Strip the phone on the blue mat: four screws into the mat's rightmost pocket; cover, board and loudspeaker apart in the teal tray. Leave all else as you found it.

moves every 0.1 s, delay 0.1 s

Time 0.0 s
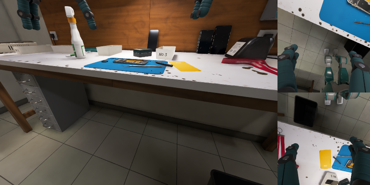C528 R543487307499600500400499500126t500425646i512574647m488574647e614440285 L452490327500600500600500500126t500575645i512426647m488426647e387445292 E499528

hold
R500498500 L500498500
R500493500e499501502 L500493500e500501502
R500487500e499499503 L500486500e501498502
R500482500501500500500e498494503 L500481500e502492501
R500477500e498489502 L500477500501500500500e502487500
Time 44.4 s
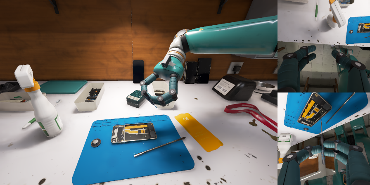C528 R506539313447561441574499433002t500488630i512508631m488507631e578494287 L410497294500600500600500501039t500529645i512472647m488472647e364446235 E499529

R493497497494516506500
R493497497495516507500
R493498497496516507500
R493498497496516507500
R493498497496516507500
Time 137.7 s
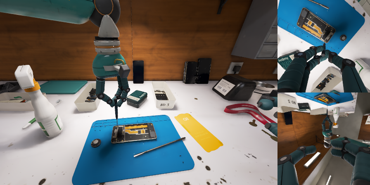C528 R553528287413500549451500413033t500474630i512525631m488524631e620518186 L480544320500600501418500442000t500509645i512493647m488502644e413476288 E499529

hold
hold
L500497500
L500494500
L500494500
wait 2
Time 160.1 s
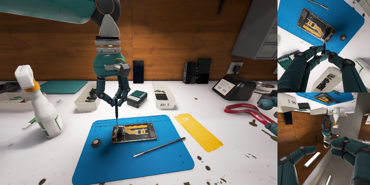C528 R553528287413500549451500413033t500474630i512525631m488524631e620518186 L480544321500600500418500442000t500509645i512493647m488502644e413476288 E499529

L500500500
hold
hold
hold
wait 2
L500497500
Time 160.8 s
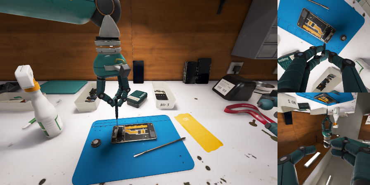C528 R553528287413500549451500413033t500474630i512525631m488524631e620518186 L481544321500600500418500442000t500509645i512493647m488502644e413476288 E499529

L500494499
L501494500
hold
L500500500
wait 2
L500502500
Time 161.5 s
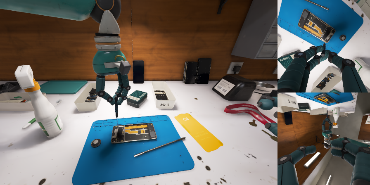C528 R553528287413500549451500413033t500474630i512525631m488524631e620518186 L481542320500600500418500442000t500509645i512493647m488502644e413475288 E499529

L501504500
L501504500
L500503500
L500502500
L500502500
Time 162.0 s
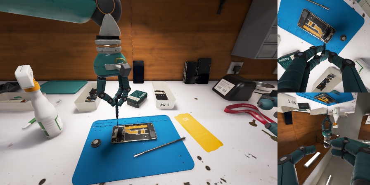C528 R553528287413500549451500413033t500474630i512525631m488524631e620518186 L481544320500600500418500442000t500509645i512493647m488502644e413476288 E499529

L500502500
L500503499
L500500500
hold
hold
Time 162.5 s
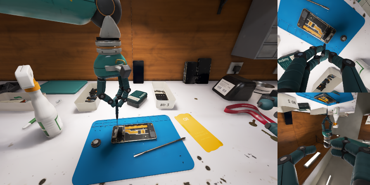C528 R553528287413500549451500413033t500474630i512525631m488524631e620518186 L481544320500600500418500442000t500509645i512492647m488502644e413476288 E499529

hold
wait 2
L500499499
hold
L500499500
hold
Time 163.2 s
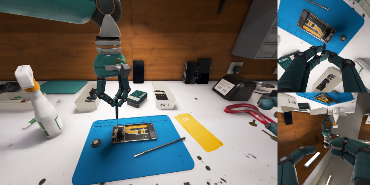C528 R553528287413500549451500413033t500474630i512525631m488524631e620518186 L481544320500600500418500442000t500509645i512492647m488502644e413476288 E499529

L500501500
L500502500
L500503500
L500500500
hold
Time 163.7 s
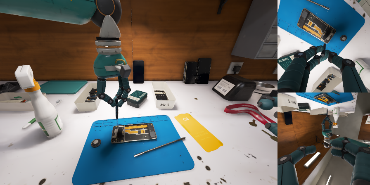C528 R553528287413500549451500413033t500474630i512525631m488524631e620518186 L481544320500600500418500442000t500509645i512492647m488502644e413476288 E499529

hold
hold
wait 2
L500497500
L500494500
L500494500
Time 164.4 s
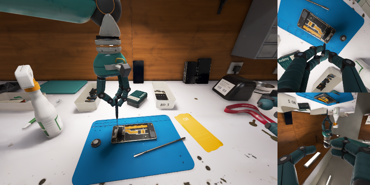C528 R553528287413500549451500413033t500474630i512525631m488524631e620518186 L481543320500600500418500442000t500509645i512492647m488502644e413476288 E499529

L500498500
hold
hold
L500501500
L500503500
L500504501
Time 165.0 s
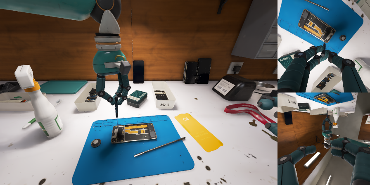C528 R553528287413500549451500413033t500474630i512525631m488524631e620518186 L481542320500600500418500442000t500509645i512492647m488502644e413475288 E499529

L500504500
L500503500
L500502500
L500502500
L500503500
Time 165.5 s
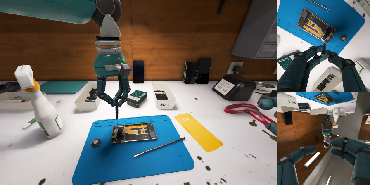C528 R553528287413500549451500413033t500474630i512525631m488524631e620518186 L481544320500600500418500442000t500509645i512492647m488502644e413476288 E499529

L500500500
hold
hold
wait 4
L500499500
L500498500
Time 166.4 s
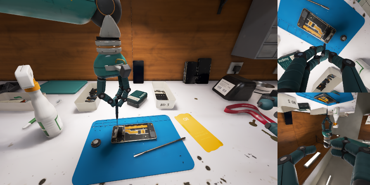C528 R553528287413500549451500413033t500474630i512525631m488524631e620518186 L481544320500600500418500442000t500509645i512492647m488502644e413476288 E499529

L500499500
L500501500
L500502500
L501502500
L500502500
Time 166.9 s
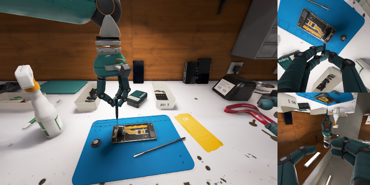C528 R553528287413500549451500413033t500474630i512525631m488524631e620518186 L481544320500600500418500442000t500509645i512492647m488502644e413476288 E499529

L500503500
L500500500
hold
hold
hold
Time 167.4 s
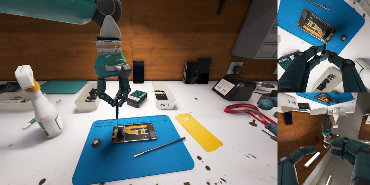C528 R553528287413500549451500413033t500474630i512525631m488524631e620518186 L481544320500600500418500442000t500509645i512492647m488502644e414476288 E499529

hold
hold
L500500500t500489495i500518491
L500499500
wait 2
L500501500
L500502500
L500503500
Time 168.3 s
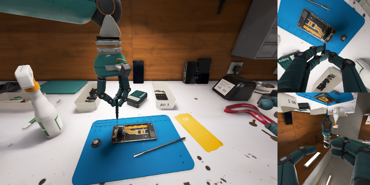C528 R553528287413500549451500413033t500474630i512525631m488524631e620518186 L481544320500600500418500442000t500509645i512493647m488502644e414476288 E499529

L500500500
hold
hold
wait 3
L500497500
L500494500
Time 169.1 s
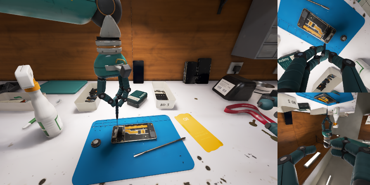C528 R553528287413500549451500413033t500474630i512525631m488524631e620518186 L481544320500600500418500442000t500509645i512493647m488502644e414476288 E499529

L500494500
hold
hold
hold
L500501500
L500503500
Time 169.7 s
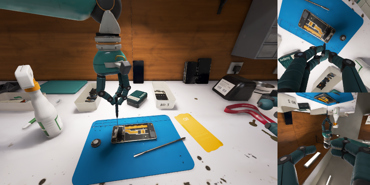C528 R553528287413500549451500413033t500474630i512525631m488524631e620518186 L481542320500600500418500442000t500509645i512493647m488502644e413475288 E499529

L500504500
L500503500
L500503500
hold
L500502500
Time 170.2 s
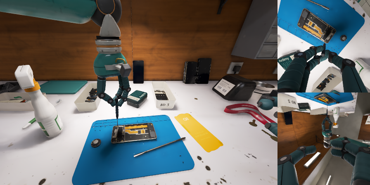C528 R553528287413500549451500413033t500474630i512525631m488524631e620518186 L481544320500600500418500442000t500509645i512493647m488502644e413476288 E499529

L500500500
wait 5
L500500500500498500500
L499501500500485500500
L498501501500472500500
L497502501500466500500
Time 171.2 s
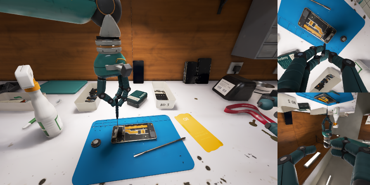C528 R553528287413500549451500413033t500474630i512525631m488524631e620518186 L481544320500600500424500435000t500509645i512493647m488502644e413476288 E499529

L497502501500464500500
L497501500500464500500
L498501500500464501500
L498501498501465501500
L498501498501465500500
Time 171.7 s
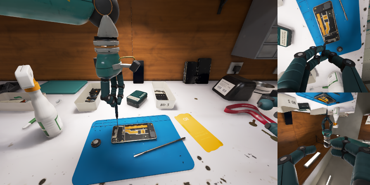C528 R553528287413500549451500413033t500474630i512525631m488524631e620518186 L479544321500600499480499402000t500509645i512493647m488502644e412478288 E499529

L498500499500464500500
L498501499500464500500
L499501499500465500500
L499501499500465500500
L499502499500464500500
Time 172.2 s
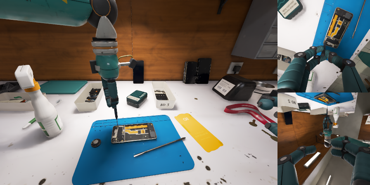C528 R553528287413500549451500413033t500474630i512525631m488524631e620518186 L479545320500600500545500410000t500509645i512493647m488502644e411480287 E499529

L499502498500464500500
L500501498500465501500
L500501497500465501500
L500501497500464500500
L499502498500464500500
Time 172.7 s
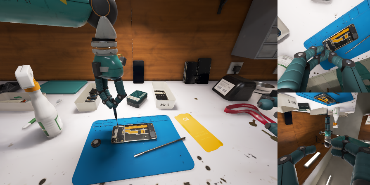C528 R553528287413500549451500413033t500474630i512525631m488524631e620518186 L478545319500600499590500457000t500509645i512493647m488502644e411481287 E499529

L500502498500465500500
L501501498500465500500
L502501498500465501500
L502501498500464501500
L501501498500464500500
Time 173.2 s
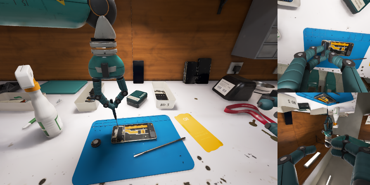C528 R553528287413500549451500413033t500474630i512525631m488524631e620518186 L479545318500600499597500522000t500509645i512493647m488502644e411484286 E499529

L501501499500467500500
L501502499500480500500
L501501500500493500500
L500501500
hold
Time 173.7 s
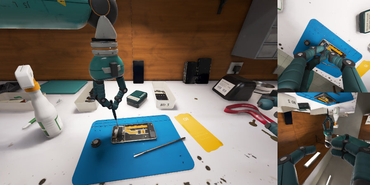C528 R553528287413500549451500413033t500474630i512525631m488524631e620518186 L479545318500600499578500563000t500509645i512493647m488502644e411485286 E499529

L500501500500499500500
L501501500500493500500
L501501499500486500500
L501501499500483500500
L501501500500482500500
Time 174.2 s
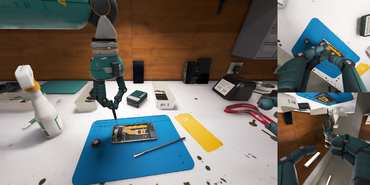C528 R553528287413500549451500413033t500474630i512525631m488524631e620518186 L479545317500600499570500572000t500509645i512493647m488502644e411486286 E499529

L501501500500482500500
L502501500500482501500
L502501499500482501500
L501501500500482500500
L501501500500482500500
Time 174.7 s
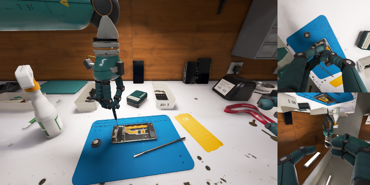C528 R553528287413500549451500413033t500474630i512525631m488524631e620518186 L480545317500600499542501591000t500509645i512493647m488502644e412487286 E499529

L501501500500482500500
L502501500500482500500
L502501500500482500500
L501501500500482500500
L500501501500482500500
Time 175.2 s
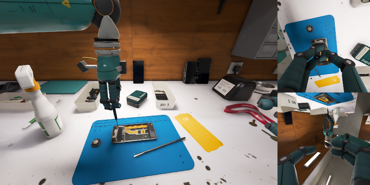C528 R553528287413500549451500413033t500474630i512525631m488524631e620518186 L481545317500600499509501600000t500509645i512493647m488502644e413489285 E499529

L501501501500482500500
L501501501500482500500
L501501500500482500500
L501501500500482500500
L501501501500482500500
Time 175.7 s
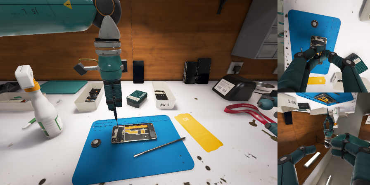C528 R553528287413500549451500413033t500474630i512525631m488524631e620518186 L481545318500600499474501597000t500509645i512493647m488502644e413490285 E499529

L501501501500482501500
L501501501500482501500
L501501501500482500500
L500501501500482499500
L501501501500482500500
